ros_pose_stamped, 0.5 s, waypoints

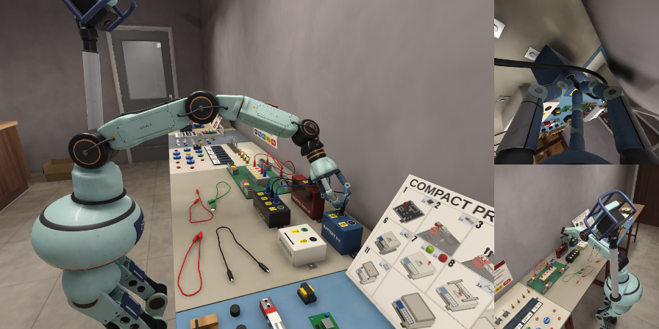R 701 -300 120, 20 -61 -77, 19 -74 64, 9, tips 0 -14 147, 9 8 146, -9 7 146. Base. Camera 236 -915 499, 25 91 -33, 96 -27 -1
pose: {position: {x: 0.7013, y: -0.3001, z: 0.1197}, orientation: {x: 0.932, y: 0.124, z: 0.065, w: 0.335}}
gripper: {position: 0.0090}
thumb: {thumb_x: 0.0000, thumb_y: -0.0140, thumb_z: 0.1469}
index: {index_x: 0.0090, index_y: 0.0078, index_z: 0.1458}
middle: {middle_x: -0.0093, middle_y: 0.0069, middle_z: 0.1458}
base: {forward: 0.0000, left: 0.0000, turn_left: 0.000}

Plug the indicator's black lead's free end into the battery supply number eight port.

pose: {position: {x: 0.7010, y: -0.3007, z: 0.1085}, orientation: {x: 0.934, y: 0.126, z: 0.060, w: 0.330}}
gripper: {position: 0.0000}
index: {index_x: 0.0013, index_y: 0.0043, index_z: 0.1428}
middle: {middle_x: -0.0004, middle_y: 0.0018, middle_z: 0.1413}
base: {forward: 0.0001, left: 0.0002, turn_left: 0.000}
